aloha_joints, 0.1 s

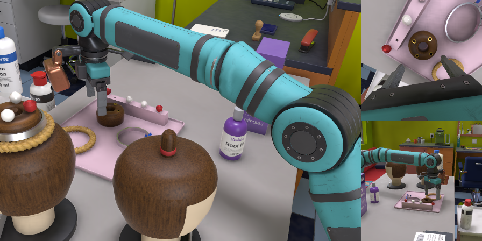R joints 41 31 59 0 90 -65, 740 -588 64, 0 0 -100, -41 91 0, 94. Camera 603 240 549, -9 -84 -54, -99 6 8
[0.715, 0.541, 1.028, 0.006, 1.565, -1.137, 0.85]

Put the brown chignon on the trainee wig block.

[0.722, 0.526, 1.027, -0.001, 1.579, -1.397, 0.85]
